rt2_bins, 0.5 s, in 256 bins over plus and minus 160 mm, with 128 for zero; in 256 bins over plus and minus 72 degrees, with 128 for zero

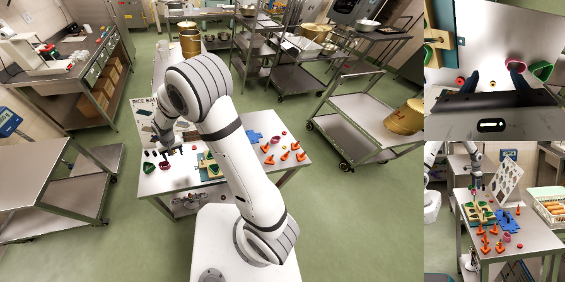R 401 375 94, 0 0 -100, -48 88 0, 71. Camera -1 154 735, 62 3 -78, 5 -100 0

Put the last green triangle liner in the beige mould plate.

0 107 218 111 128 128 112 90
